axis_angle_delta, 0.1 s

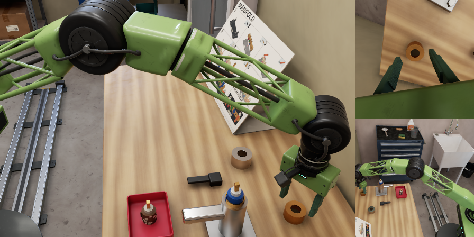R 1112 -77 932, 0 0 -100, -80 60 0, 66. Camera 908 -646 1616, -11 77 -63, 99 15 0

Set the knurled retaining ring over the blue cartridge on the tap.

position: 0.0 0.1 -0.4; rotation: 0.13 -0.93 -0.35 0.2
